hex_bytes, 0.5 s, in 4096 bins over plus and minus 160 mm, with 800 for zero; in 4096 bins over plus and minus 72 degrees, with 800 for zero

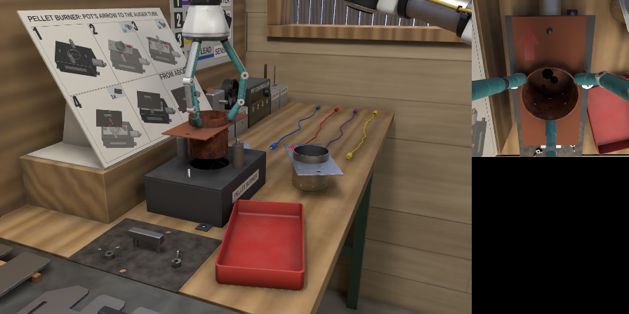R -54 206 797, 0 100 0, 58 0 -81, 70, tips 0 -42 199, 35 21 199, -35 21 199. Base. Camera 1236, 0 34 94, 100 0 0

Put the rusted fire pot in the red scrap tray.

801800791800800800AF98008008008008008007F37F3801800800800
